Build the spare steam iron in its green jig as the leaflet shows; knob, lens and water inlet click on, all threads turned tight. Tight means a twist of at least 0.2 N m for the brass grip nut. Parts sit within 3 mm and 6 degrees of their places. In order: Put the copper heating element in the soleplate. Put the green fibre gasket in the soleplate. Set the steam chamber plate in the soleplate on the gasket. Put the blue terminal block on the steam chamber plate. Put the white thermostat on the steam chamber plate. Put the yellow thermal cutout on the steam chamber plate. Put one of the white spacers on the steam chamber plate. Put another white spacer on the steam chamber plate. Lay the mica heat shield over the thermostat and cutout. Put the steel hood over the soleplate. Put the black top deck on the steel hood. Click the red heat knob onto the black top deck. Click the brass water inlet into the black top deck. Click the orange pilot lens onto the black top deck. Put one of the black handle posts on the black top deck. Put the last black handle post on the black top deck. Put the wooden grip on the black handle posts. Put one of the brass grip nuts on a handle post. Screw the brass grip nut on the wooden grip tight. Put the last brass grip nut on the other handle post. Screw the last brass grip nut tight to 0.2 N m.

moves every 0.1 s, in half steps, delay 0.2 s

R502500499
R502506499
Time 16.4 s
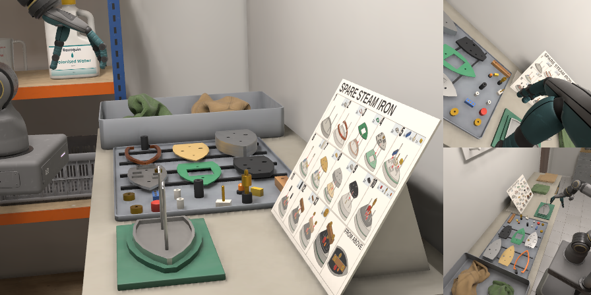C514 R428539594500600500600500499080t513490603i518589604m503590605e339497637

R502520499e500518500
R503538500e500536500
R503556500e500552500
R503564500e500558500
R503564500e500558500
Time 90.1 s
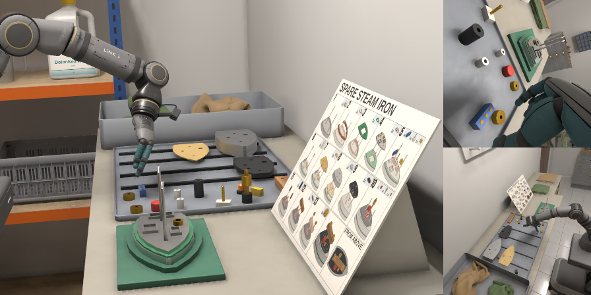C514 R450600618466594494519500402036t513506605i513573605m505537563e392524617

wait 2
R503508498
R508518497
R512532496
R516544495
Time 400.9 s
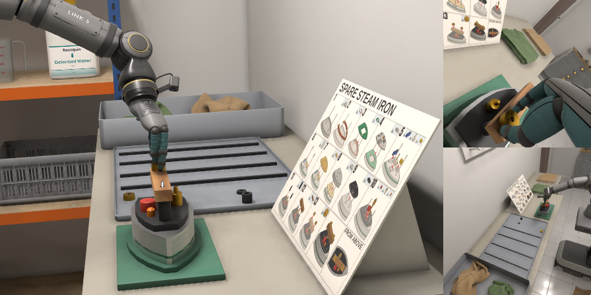C514 R470579547501600501522501403011t512522604i513554605m506537553e391502552

R501500504500638503500
R500500503501618504500
R500500503500592503500
R500498503501568502500
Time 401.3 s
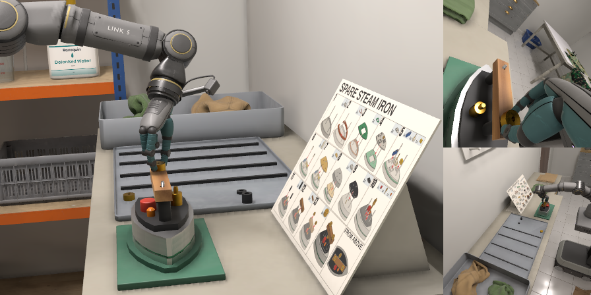C514 R470579547501600500437501422010t512523604i513555605m506537553e410521552

R501498502501542502500
hold
hold
hold
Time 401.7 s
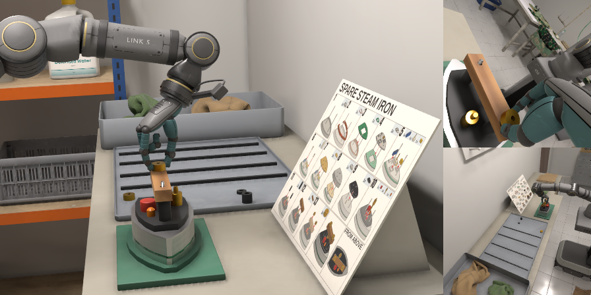C514 R470579548501600500414500449010t513524604i512555605m506537553e414526548

hold
R502500499500500500500
hold
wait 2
R501498502501492502500t503509498i502487497
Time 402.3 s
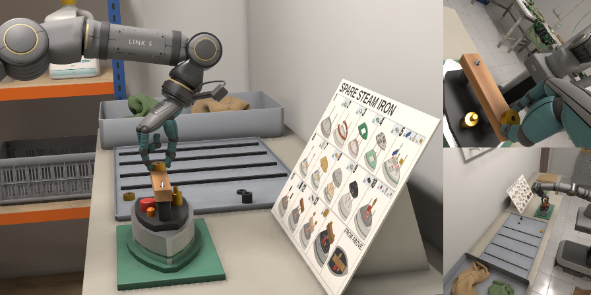C514 R470579547501600500412500452010t513524604i513555605m506537553e415527548

R500498503501486502500t501504499i501495499
R500498503501472502500t500499500i500500499
R500498503500458500500i500501500
R501498502500438500500t499498500i500501500
R500498500500418500500t499497500i500501500
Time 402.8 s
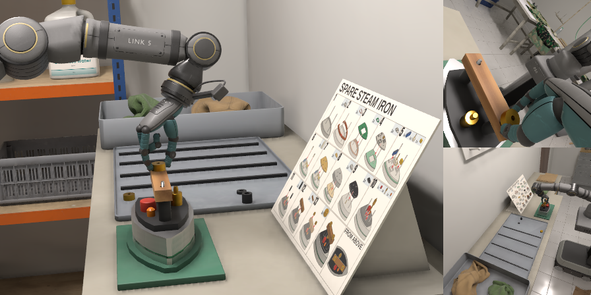C514 R470579548500600500417500445012t513523604i512557605m506537553e413525549

R502498499500394500500t500496500i501503500
R499498498500372500500t500497500
R499498498498358501500
R497498500497352500500t500499500m500499504
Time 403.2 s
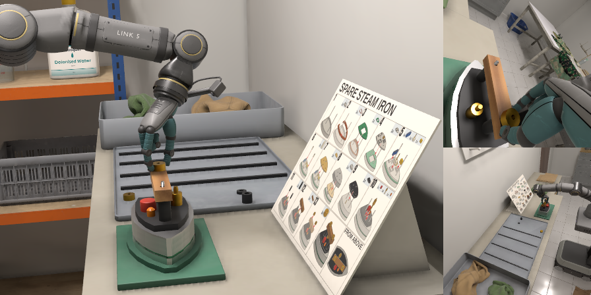C514 R470579548500600501449501414016t513520604i513560605m506537553e404516554

R499498498497350500500t500499501m500500505
R499500498500348500500t500499501m500500505
R498500501500348500500m499500505
R498502501500348500500t500499500m499500504
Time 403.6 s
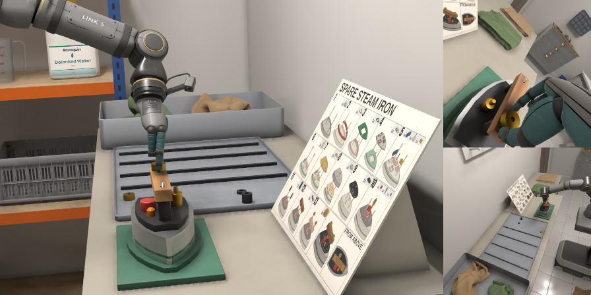C514 R470579548500600500516500401018t513518604i513561606m506537556e392504553

R497502502500352500500m500500503
R497502502503356500500m500500502
R498500501503374500500
R502496499502394499500
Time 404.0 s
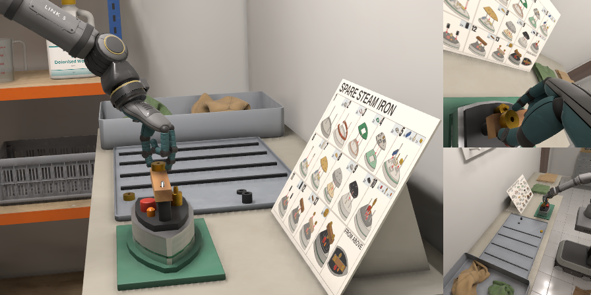C514 R470579548499600500588501453019t512517605i513561606m505537561e380491537

R505496496500410497500
R505496496500418497500
R505498496500418497500
R503496498502416499500
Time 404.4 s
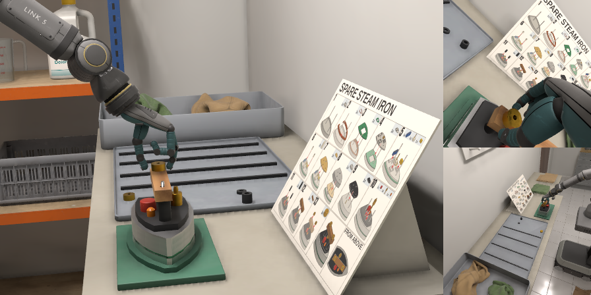C514 R469579548498600500600502505019t512517605i513561606m505537562e380489529

R504496499502414499500
R504496502504402499500
R504496502504382499500
R504496502504364499500
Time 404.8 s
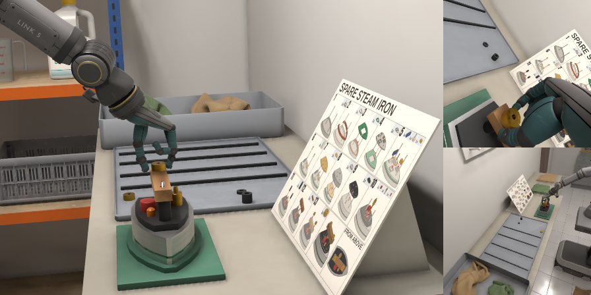C514 R469579548499600498585502553019t512517605i513561606m505537562e385491517

R504496499503354498500
R503498498502350499500
R502500496502350499500
R499502496500358500500
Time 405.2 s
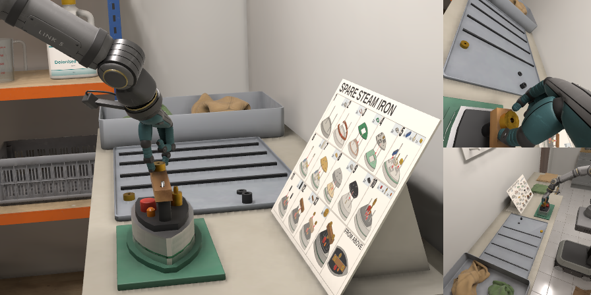C514 R470579548500600500529500596019t512517605i513561606m505537562e398499508

R499502496500374503500
R499502496498398501500
R499500498498424501500
R499500498500452500500
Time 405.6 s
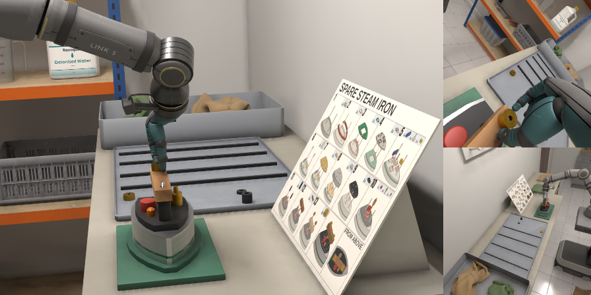C514 R470579548500600500455500589019t512517605i513561606m505537562e412513508

R499498498500474500500
hold
hold
hold
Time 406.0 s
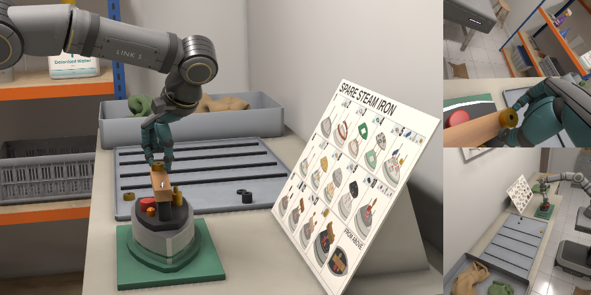C514 R470579548500600500433500574019t512517605i513561606m505537562e416517511

R500500500t500501500i499499500
Rt500505500i499494500
Ri500494500
Rt500505500i500494500
Rt500505500i500493500
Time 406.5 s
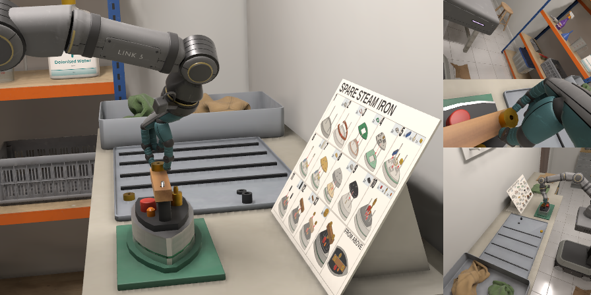C514 R470579548500600500432500573015t513519605i512558606m505537562e416517511

R499500498500504500500t500503499i500495499
R499500498500512500500t501507498i502492497m500500498
R500500497500522500500t501512497i502488496m500500497
R500500497501536502500t501512497i502488496
R500500497501556502500t502513497i502487496m500500497
